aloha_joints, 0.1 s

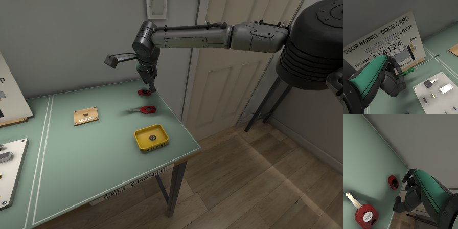R joints 126 18 -114 75 81 -62 44, 681 -62 897, 0 -24 -97, 97 22 -5, 29, tips 16 16 107, 16 78 108, 6 43 74, -10 40 66, -21 39 60. L joints 110 98 -77 106 -84 67 -155, 501 442 972, 4 -28 -96, -98 -18 1, 2, tips 18 -33 107, 19 -57 108, 7 -44 68, -10 -41 61, -20 -38 55. Torso joints 145. Base. Head -14 27. Camera 202 -21 1188, 71 -21 -67, -23 -97 6
[1.921, 1.702, -1.353, 1.856, -1.474, 1.175, -2.704, 0.02, 0.018, -0.033, 0.107, 0.019, -0.057, 0.108, 0.007, -0.044, 0.068, -0.010, -0.041, 0.061, -0.020, -0.038, 0.055, 2.200, 0.314, -1.992, 1.307, 1.405, -1.080, 0.768, 0.31, 0.016, 0.016, 0.107, 0.016, 0.078, 0.108, 0.006, 0.043, 0.074, -0.010, 0.040, 0.066, -0.021, 0.039, 0.060, 0.145, 0.000, 0.000, 0.000, -0.240, 0.479]

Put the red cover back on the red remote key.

[1.921, 1.703, -1.352, 1.856, -1.473, 1.176, -2.704, 0.00, 0.019, -0.042, 0.102, 0.020, -0.048, 0.103, 0.007, -0.044, 0.069, -0.010, -0.042, 0.061, -0.020, -0.038, 0.055, 2.185, 0.203, -2.031, 1.192, 1.370, -1.146, 0.963, 0.30, 0.016, 0.016, 0.107, 0.016, 0.078, 0.108, 0.007, 0.043, 0.074, -0.010, 0.040, 0.066, -0.021, 0.038, 0.060, 0.145, 0.000, 0.000, 0.000, -0.240, 0.479]
